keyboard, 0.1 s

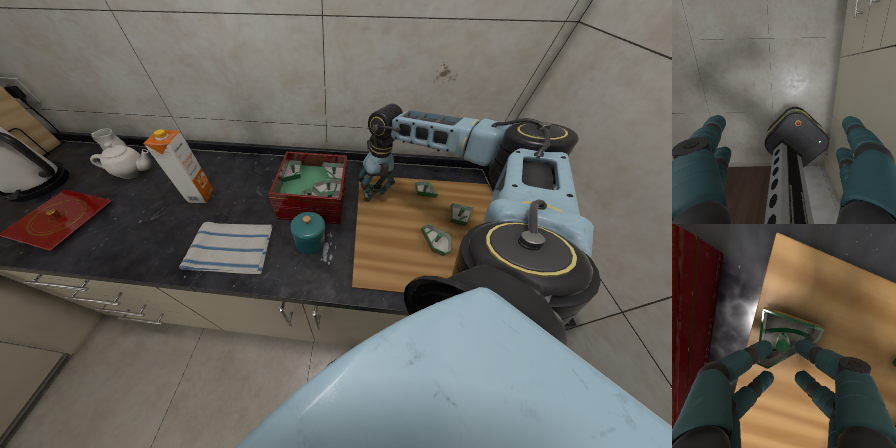R 125 499 543, 0 100 -1, 97 0 23, 22, tips 18 -19 131, 19 19 131, -19 19 131, -19 -19 131. L -463 360 -156, 0 100 0, 14 0 99, 112, tips 19 66 131, 19 -66 131, -19 -66 131, -19 66 131. Base. Head -40 52. Camera 1300, 0 78 62, 100 0 0

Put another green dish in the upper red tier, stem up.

R> f1
